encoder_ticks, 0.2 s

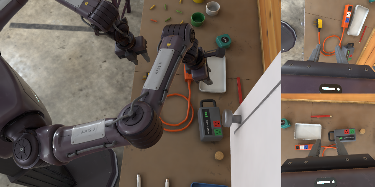R joints -66 146 64 73 -76 -5 -16, 667 -316 1180, 37 -29 -88, -60 -80 1, 40. L joints 105 8 -97 85 -70 2 41, 535 -90 1152, 28 -22 -94, 73 -59 35, 40. Torso joints 856. Camera 217 -558 2073, 22 35 -91, 78 -62 -5
1299,3709,2772,2878,1181,1996,1861,40,3245,2134,941,3018,1251,2067,2513,40,856

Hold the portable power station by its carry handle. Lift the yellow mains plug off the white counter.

1301,3710,2777,2876,1175,1996,1859,40,3247,2133,945,3016,1247,2069,2513,40,835
